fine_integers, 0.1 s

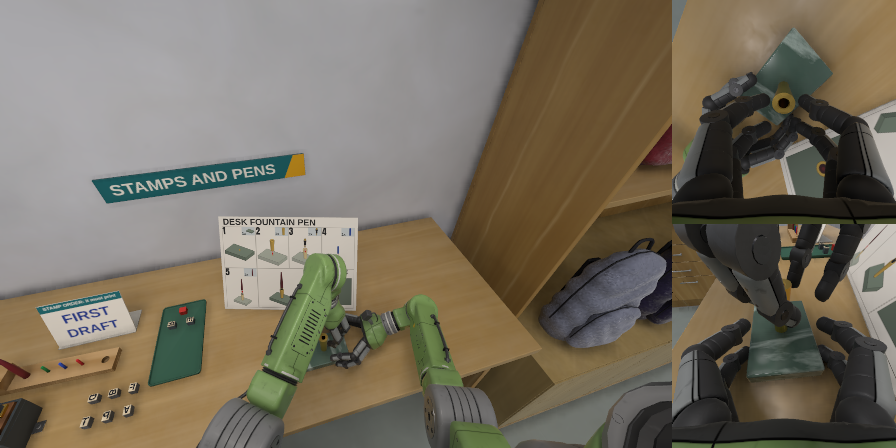R 488 -66 31, -2 93 -37, 100 3 0, 73, tips 18 -45 147, 18 44 147, -18 47 146, -18 -48 146. L 496 -45 83, 0 0 -100, 68 74 0, 31, tips 19 23 146, 18 -24 146, -18 -23 146, -18 23 146. Base. Camera 116 -14 800, 75 -11 -66, -15 -99 0
48762,-6581,3122,-14575,-15015,-9911,7285,1842,-4463,14704,1842,4422,14687,-1842,4650,14637,-1842,-4819,14639,49632,-4546,8269,-11383,-29277,-65,3058,1873,2298,14625,1842,-2360,14645,-1842,-2299,14633,-1842,2317,14645,0,0,0

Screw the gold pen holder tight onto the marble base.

48588,-6546,2726,-14585,-15036,-9858,7312,1842,-4444,14705,1842,4460,14704,-1842,532,13741,-1842,-560,13782,50052,-3854,8197,-3960,-31140,-70,3057,1874,2343,14624,1842,-2313,14624,-1842,-2272,14653,-1842,2260,14654,-2,-5,-1
